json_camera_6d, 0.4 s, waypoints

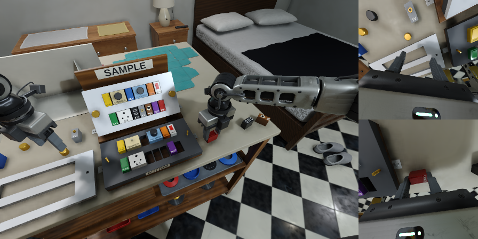R 119 52 584, 0 67 74, 88 -35 32, 43. L -370 70 459, 1 66 75, 97 19 -18, 62. Base. Head -8 48. Camera 505, 0 -66 -75
{"right": {"position": [0.119, 0.052, 0.584], "rotation": [-0.477, -0.654, 0.586, 0.879, -0.355, 0.320], "gripper": 0.043}, "left": {"position": [-0.370, 0.070, 0.459], "rotation": [0.259, -0.722, 0.641, 0.966, 0.190, -0.176], "gripper": 0.062}, "base": [0.000, 0.000, 0.000], "head": [-0.140, 0.844]}

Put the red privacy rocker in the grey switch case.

{"right": {"position": [0.107, 0.025, 0.546], "rotation": [-0.274, -0.718, 0.640, 0.962, -0.203, 0.185], "gripper": 0.033}, "left": {"position": [-0.370, 0.070, 0.459], "rotation": [0.259, -0.722, 0.641, 0.966, 0.190, -0.176], "gripper": 0.062}, "base": [0.000, 0.000, 0.000], "head": [-0.141, 0.844]}
